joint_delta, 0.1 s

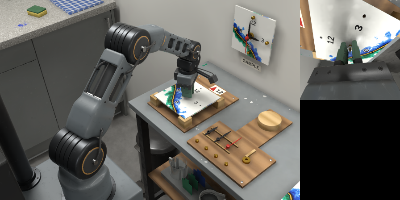R joints -12 42 84 0 53 74, 579 114 917, 1 0 -100, -88 -47 0, 14. Torso joints 503. Camera -171 -634 1747, 47 62 -63, 76 -64 -6

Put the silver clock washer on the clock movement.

R500502500500499500486
